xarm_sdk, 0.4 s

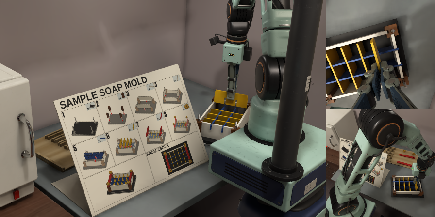R 368 -280 115, 0 -1 -100, 38 -92 1, 3. Base. Camera -543 996 796, 62 -65 -43, -71 -70 3
arm.set_servo_cartesian([368.5, -279.6, 114.6, 179.4, 0.1, 22.4])
arm.set_gripper_position(17)
base.move(0.0, 0.0, 0.0)

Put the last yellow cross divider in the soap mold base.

arm.set_servo_cartesian([368.6, -279.5, 109.2, 179.4, 0.1, 22.5])
arm.set_gripper_position(0)
base.move(0.1, -0.1, 0.0)
